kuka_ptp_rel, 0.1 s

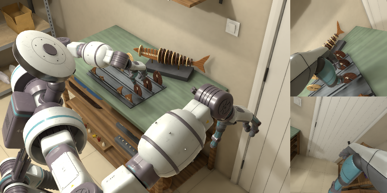R joints 33 109 20 99 104 -74 15, 616 -560 516, 0 0 -100, 100 0 0, 119, tips 21 -14 152, 30 130 154, 6 130 155. L joints 83 65 -57 132 37 -97 68, 632 319 136, 2 19 -98, -96 -27 -7, 31, tips 21 -32 154, 30 -84 155, 5 -84 155. Torso joints 422. Base. Camera 58 -1144 1360, 29 70 -65, 91 -41 -3

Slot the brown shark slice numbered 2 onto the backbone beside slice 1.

R: PTP_REL {A1 -0.07, A2 0.01, A3 0.01, A4 -0.06, A5 0.02, A6 0.04, A7 -0.04}
L: PTP_REL {A1 -0.31, A2 -0.27, A3 -0.20, A4 -0.10, A5 -0.48, A6 0.05, A7 0.17}
L: GRIP(31.6)
